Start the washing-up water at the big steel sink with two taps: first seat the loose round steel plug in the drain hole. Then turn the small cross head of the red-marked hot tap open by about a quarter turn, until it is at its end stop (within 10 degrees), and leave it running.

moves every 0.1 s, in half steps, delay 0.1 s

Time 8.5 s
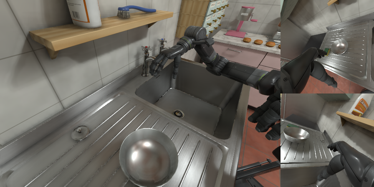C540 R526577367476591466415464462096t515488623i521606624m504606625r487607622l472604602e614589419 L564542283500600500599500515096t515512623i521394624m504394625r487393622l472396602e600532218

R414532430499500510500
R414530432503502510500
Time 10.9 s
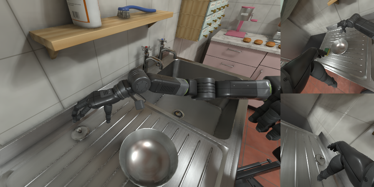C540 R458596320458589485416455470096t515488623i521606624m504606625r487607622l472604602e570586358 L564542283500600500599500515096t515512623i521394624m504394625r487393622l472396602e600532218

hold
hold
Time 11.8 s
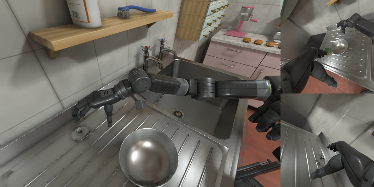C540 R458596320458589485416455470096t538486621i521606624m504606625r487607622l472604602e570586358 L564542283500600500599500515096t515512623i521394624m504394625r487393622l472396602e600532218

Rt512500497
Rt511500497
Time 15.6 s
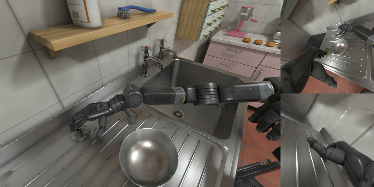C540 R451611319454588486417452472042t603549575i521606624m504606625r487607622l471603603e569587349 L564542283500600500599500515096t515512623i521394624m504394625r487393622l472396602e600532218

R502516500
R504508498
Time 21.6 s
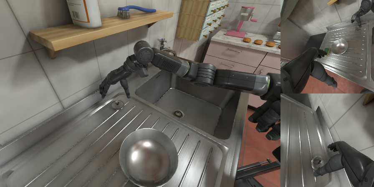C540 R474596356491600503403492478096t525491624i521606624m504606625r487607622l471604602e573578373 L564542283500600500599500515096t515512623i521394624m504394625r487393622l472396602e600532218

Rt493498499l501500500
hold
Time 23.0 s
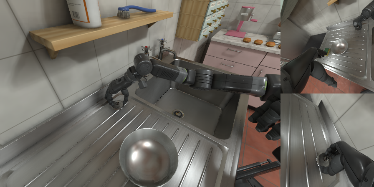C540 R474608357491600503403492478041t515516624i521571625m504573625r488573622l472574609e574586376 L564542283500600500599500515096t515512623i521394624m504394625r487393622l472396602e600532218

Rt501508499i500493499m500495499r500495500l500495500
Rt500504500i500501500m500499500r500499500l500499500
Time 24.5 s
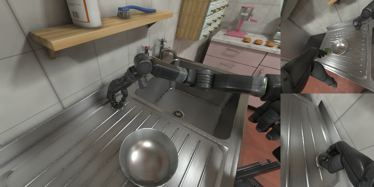C540 R474608357491600503403492478015t516531623i521563624m504559624r488560622l472562609e574586376 L564542283500600500599500515096t515512623i521394624m504394625r487393622l472396602e600532218

R504492498t501509498i499494499m500497499
R506472500t501511497i499493499m500496499
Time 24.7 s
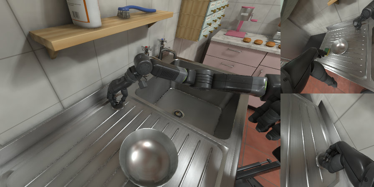C540 R474608357491600503403492478014t516532623i521563624m504558625r488557622l472559609e574586376 L564542283500600500599500515096t515512623i521394624m504394625r487393622l472396602e600532218

R514448503t501513497i499491498m500494499r500498500l500498500
R537430516500504500500t501513496i500490497r500497500l500497500e512478533
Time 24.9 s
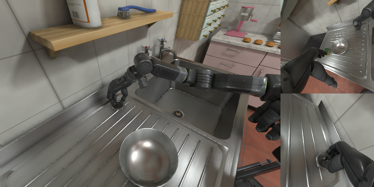C540 R474607357491600503403492478013t516532623i521563625m504558625r488557622l472559609e574585376 L564542283500600500599500515096t515512623i521394624m504394625r487393622l472396602e600532218

R564428529500508500500t501514496i500489497m501493498
R588448541500510500500t501516495i500488497m501493497r500498500l500498500
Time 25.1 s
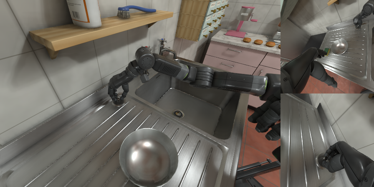C540 R477600358491600503403492479012t516532623i521562625m504557626r488555622l472557610e575583379 L564542283500600500599500515096t515512623i521394624m504394625r487393622l472396602e600532218

R603472547500512500500t501518494i499488496m501493497
R609496552500512500500t501521492i499487495m500492496
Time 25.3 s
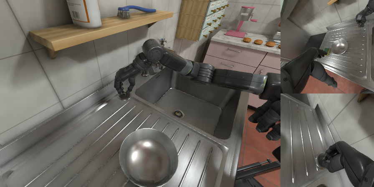C540 R485594362491600503402491482012t516532623i522561625m504556626r488554622l472556610e579584387 L564542283500600500599500515096t515512623i521394624m504394625r487393622l472396602e600532218

R607506550500512500500t502523491i499485495m500491496r500498500l501498500
R607516550500512498500
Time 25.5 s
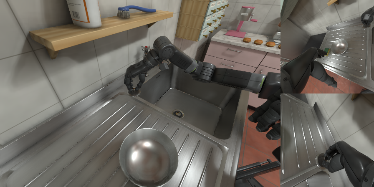C540 R495594367490599504401491487011t516532623i521561625m504556626r488553622l472555610e586587396 L564542283500600500599500515096t515512623i521394624m504394625r487393622l472396602e600532218

R607522550500512498500e591506583
R607528550500514498500
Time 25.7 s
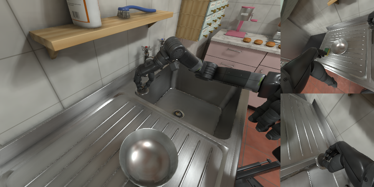C540 R506595372490599504401491491010t516534623i522562626m503555625r488552622l473554610e594590405 L564542283500600500599500515096t515512623i521394624m504394625r487393622l472396602e600532218

R605534551500514498500t501521492i498483493m501493497
R601540549500514498500
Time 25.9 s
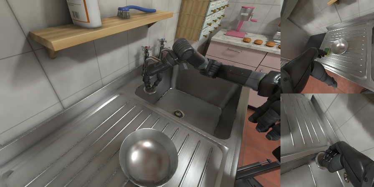C540 R516598378490599505401491495009t516534623i522562626m503554625r488551622l473553610e604589413 L564542283500600500599500515096t515512623i521394624m504394625r487393622l472396602e600532218

R599542549500514498500
R599546547498514500500
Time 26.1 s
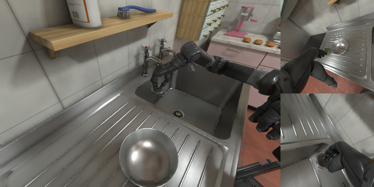C540 R527603383491599505400491500009t516534623i522562626m504554625r488551622l473553610e616587420 L564542283500600500599500515096t515512623i521394624m504394625r487393622l472396602e600532218

R597550547498512498500
R595554547500512498500e619378512
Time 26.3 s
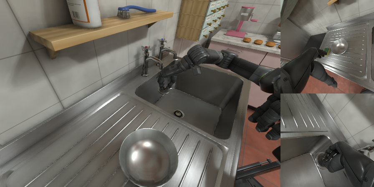C540 R536608388491599506401491505009t516534623i522562626m504554625r488551622l473553610e630578426 L564542283500600500599500515096t515512623i521394624m504394625r487393622l472396602e600532218

R591558545500514498500
R586566543500514498500t501518494i498485495m501494498
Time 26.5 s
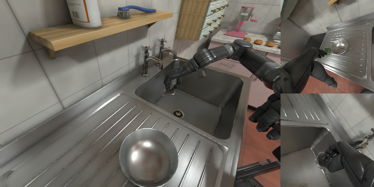C540 R546613393492599506401491509009t516534623i522562626m504554625r488551622l473553610e642565428 L564542283500600500599500515096t515512623i521394624m504394625r487393622l472396602e600532218

R582572542500514498500t501516495i498486495m501495498
R574580538500512500500t501514496i498487496
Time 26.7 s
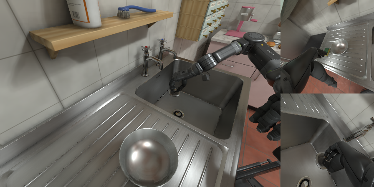C540 R555620397492600506401492515010t516533623i522562626m504554625r488551622l473553610e651557426 L564542283500600500599500515096t515512623i521394624m504394625r487393622l472396602e600532218

R566588535500510500500
R556596527500508498500
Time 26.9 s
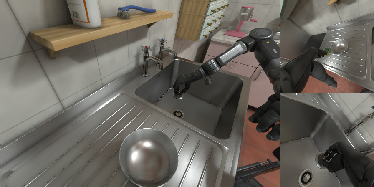C540 R562628401493600507402492519010t516533624i522562626m504554626r488551622l473553610e656552425 L564542283500600500599500515096t515512623i521394624m504394625r487393622l472396602e600532218

R545600522500508498500
R533606516
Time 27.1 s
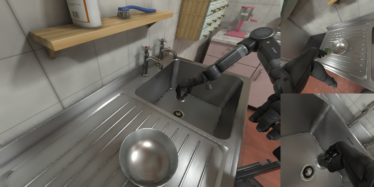C540 R568638404493600506403492522010t517533624i522562626m504554625r488551622l473553610e658553425 L564542283500600500599500515096t515512623i521394624m504394625r487393622l472396602e600532218

R523602511500504500500t500517494i498486495
R514584505t501518494
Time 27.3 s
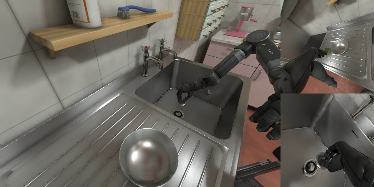C540 R572649406494600506403492524010t517532624i522562626m504554625r488551622l473553610e656557426 L564542283500600500599500515096t515512623i521394624m504394625r487393622l472396602e600532218

R508558502t501521492i499484494m500495497
R502532500t501523491i499483494m501494497
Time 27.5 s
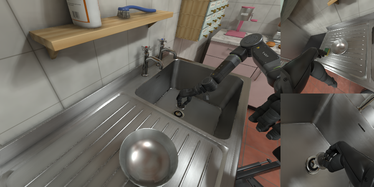C540 R574659407494600506403493525010t517533624i521562626m504554625r488551622l473553610e653562427 L564542283500600500599500515096t515512623i521394624m504394625r487393622l472396602e600532218

R502516500m501494497
R502506498t501519493i498484494m501495497
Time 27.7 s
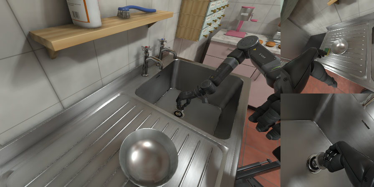C540 R574663407494600506403493525010t517533624i522562626m504554625r488551622l473553610e652564428 L564542283500600500599500515096t515512623i521394624m504394625r487393622l472396602e600532218

Rt500514495i499486495m500496498
Ri499486495
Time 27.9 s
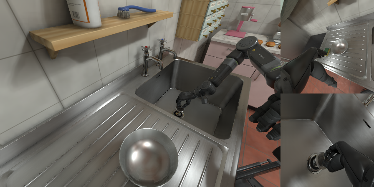C540 R574664407494600506403492525010t517533624i521562626m504554625r488551622l473553610e651565428 L564542283500600500599500515096t515512623i521394624m504394625r487393622l472396602e600532218

Rt500515495
hold
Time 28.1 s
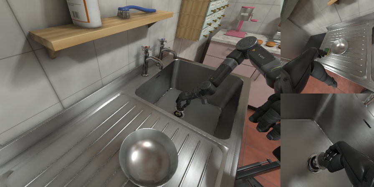C540 R574664407494600506403493525010t516533624i522562626m504554625r488551622l473553610e651565428 L564542283500600500599500515096t515512623i521394624m504394625r487393622l472396602e600532218

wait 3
R498498500
hold
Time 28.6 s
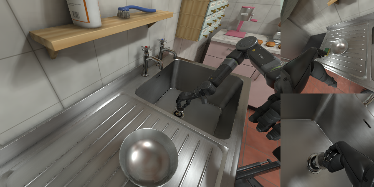C540 R574664407494600506403493525010t516533624i522562626m504554625r488551622l473553610e651565428 L564542283500600500599500515096t515512623i521394624m504394625r487393622l472396602e600532218

hold
hold
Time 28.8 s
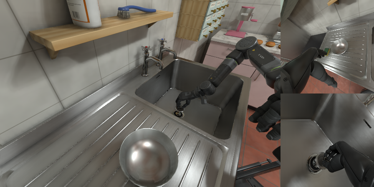C540 R573664407494600506403493525010t516533624i522562626m504554625r488551622l473553610e651565428 L564542283500600500599500515096t515512623i521394624m504394625r487393622l472396602e600532218

R502514498
R500530498
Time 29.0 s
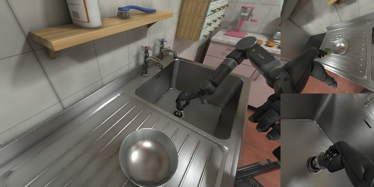C540 R573664407494600506403493525010t516533624i522562626m504554625r488551622l473553610e651565428 L564542283500600500599500515096t515512623i521394624m504394625r487393622l472396602e600532218

R500544498
R500548498
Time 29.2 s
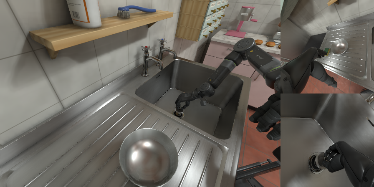C540 R573668407494600506403493525010t516533624i522562626m504554625r488551622l473553610e649567428 L564542283500600500599500515096t515512623i521394624m504394625r487393622l472396602e600532218

R500542498
R500530498
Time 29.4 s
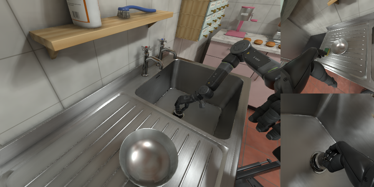C540 R573674407494600506403493525010t516533624i522562626m504554625r488551622l473553610e646570428 L564542283500600500599500515096t515512623i521394624m504394625r487393622l472396602e600532218

R502522500
R502516500
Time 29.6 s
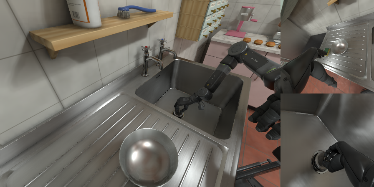C540 R573677407494600506403493525010t516533624i522562626m504554625r488551622l473553610e644572428 L564542283500600500599500515096t515512623i521394624m504394625r487393622l472396602e600532218

R502508500
Rt500517495i498486495
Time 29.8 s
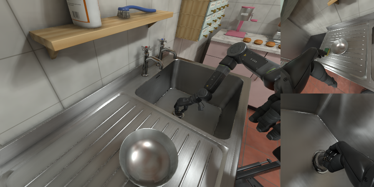C540 R573678407494600506403492525010t516533624i522562626m504554625r488551622l473553610e643573428 L564542283500600500599500515096t515512623i521394624m504394625r487393622l472396602e600532218

Rt500519494i498484495m501495498
Rt501521492i498483493
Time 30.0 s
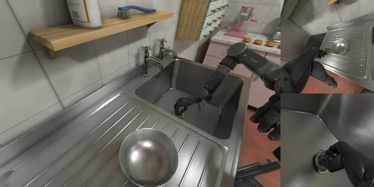C540 R573678407493600506403492525010t516533624i521562626m504554625r488551622l473553610e643573428 L564542283500600500599500515096t515512623i521394624m504394625r487393622l472396602e600532218

Rt501523491m501494497
R502502498t500512496i500491497m500497498
R502498498t500499500i501500500m499500500
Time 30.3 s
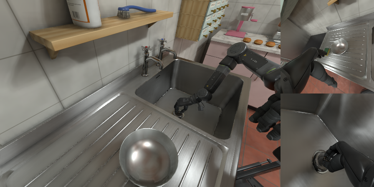C540 R573678407494600506403492525010t516533624i520562625m504553625r488551622l473553610e643573428 L564542283500600500599500515096t515512623i521394624m504394625r487393622l472396602e600532218

R502496498i501500500m500501500r500501500l500501500
R502494498t500498500i500501500m500502500r500502500l500502500
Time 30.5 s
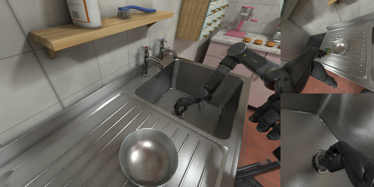C540 R573678407494600506404492525011t516532624i521563626m503554625r488551622l473553610e643573428 L564542283500600500599500515096t515512623i521394624m504394625r487393622l472396602e600532218

R502488498t500498500i500501500m500503500r500503500l500503500
R502480498t500497500i500502500m500503500r500504500l500504500
